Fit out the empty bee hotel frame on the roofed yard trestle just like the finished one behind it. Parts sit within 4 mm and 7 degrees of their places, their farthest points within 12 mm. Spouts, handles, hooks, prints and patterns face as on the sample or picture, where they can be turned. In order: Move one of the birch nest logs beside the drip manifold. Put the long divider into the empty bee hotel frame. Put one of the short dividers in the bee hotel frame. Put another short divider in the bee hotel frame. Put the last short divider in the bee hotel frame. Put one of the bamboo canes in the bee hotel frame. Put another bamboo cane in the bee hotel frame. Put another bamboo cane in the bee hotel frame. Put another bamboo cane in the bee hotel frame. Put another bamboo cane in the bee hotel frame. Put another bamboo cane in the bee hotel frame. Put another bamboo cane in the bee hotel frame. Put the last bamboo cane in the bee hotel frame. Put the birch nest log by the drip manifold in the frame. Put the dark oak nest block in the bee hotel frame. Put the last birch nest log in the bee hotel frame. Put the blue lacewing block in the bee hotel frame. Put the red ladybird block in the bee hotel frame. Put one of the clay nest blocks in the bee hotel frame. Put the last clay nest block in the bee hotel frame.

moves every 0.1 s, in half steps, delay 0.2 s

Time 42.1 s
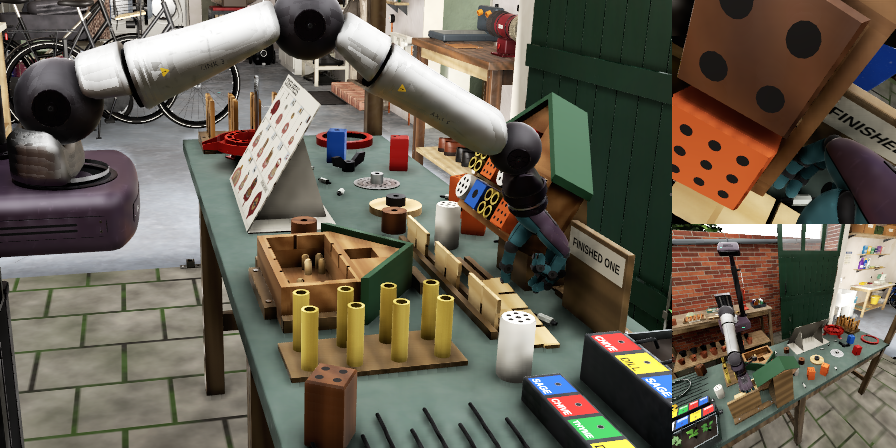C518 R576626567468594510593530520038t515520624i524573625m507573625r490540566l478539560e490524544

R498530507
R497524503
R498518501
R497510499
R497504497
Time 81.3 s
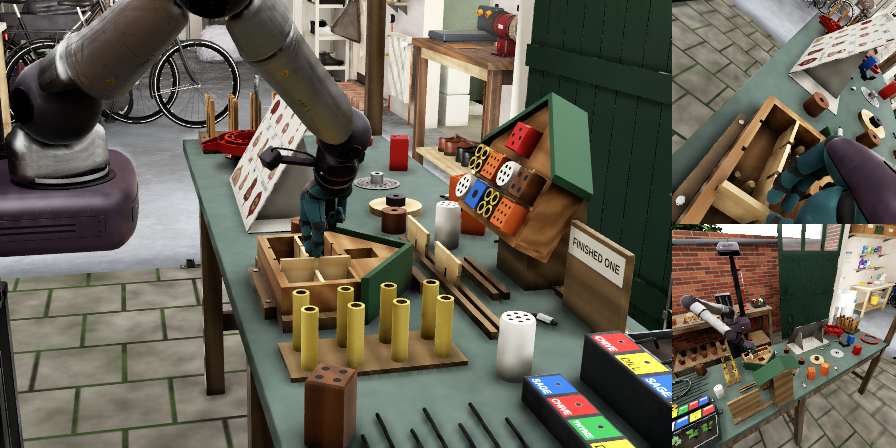C518 R494614571500600500477500597005t515537624i524556626m506557625r490540566l478539560e466507488

R498522501
R497526499t500501500m501500500
R497528499t501510496i498495498m500496498r500500499l500500499
R497528499t502520491i497490495m499492495r500500497l501500497
R497526499t503525488i496488494m499489494
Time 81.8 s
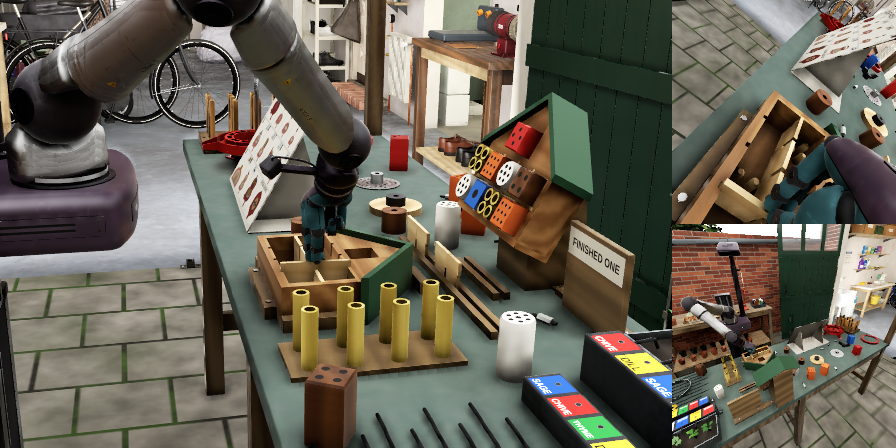C518 R494618571500600500477500597000t515540625i524550626m506552625r490540566l478539560e468509488

R499520496t503522489r500500497l501501497
Rr500500497l501500498
Rl500500498
Ri498487494r500500497l500500498
Rl500500498
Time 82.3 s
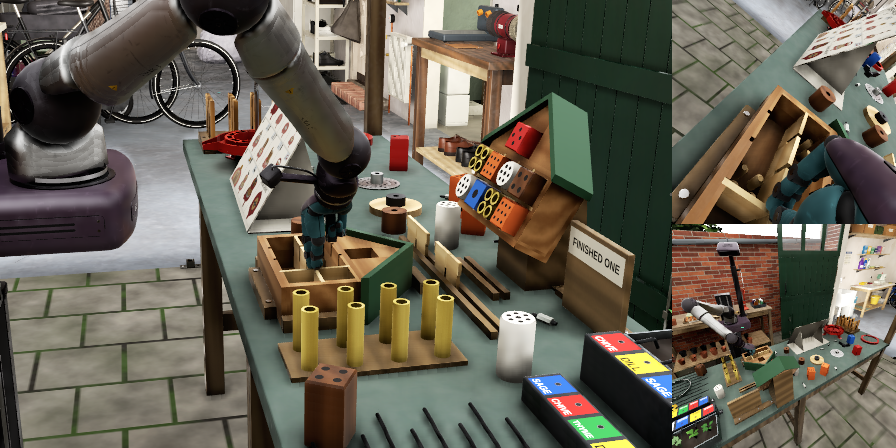C518 R494620571500600500477500597000t515544623i522550625m509552625r490540561l479540555e470511488

Rr500501497l500501498
R497512497t502518492i497490496m496491495r500500499l500500499
R497506497t501506497i499500498m497498497r500500502l501500502
R499498498t500491501i501512501m499507500r500500504l501499506
R499488498t501486502i501513501m500511501r500500504l500499505
R499476498t500483503i501511501l500499504
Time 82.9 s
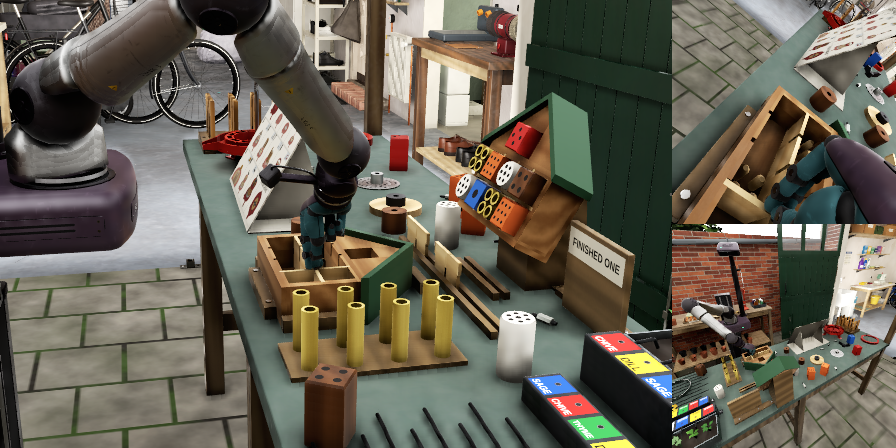C518 R494620571500600500477500597000t514545622i524549625m506552624r490540559l479540553e469511489

R497468499t500489502i499505500r500500502l500500502
R506458504502508499500t500497501r500500502
R519446512502520499500t500501500r500500502
R540448522502538499500r500500502
R557466531503556497500
